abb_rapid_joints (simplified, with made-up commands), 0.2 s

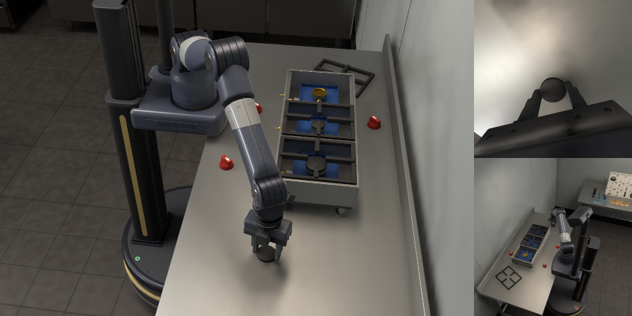R joints 61 69 51 0 60 44, 358 -530 19, 0 0 -100, 97 -25 0, 50. Torso joints 580. Base. Camera 410 -1355 1095, -11 73 -67, 99 15 0
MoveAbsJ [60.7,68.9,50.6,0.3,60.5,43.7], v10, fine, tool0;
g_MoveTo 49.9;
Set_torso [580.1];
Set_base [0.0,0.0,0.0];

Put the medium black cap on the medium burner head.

MoveAbsJ [60.6,67.7,51.3,0.3,60.9,43.6], v50, fine, tool0;
g_MoveTo 40.4;
Set_base [-0.2,0.0,0.0];
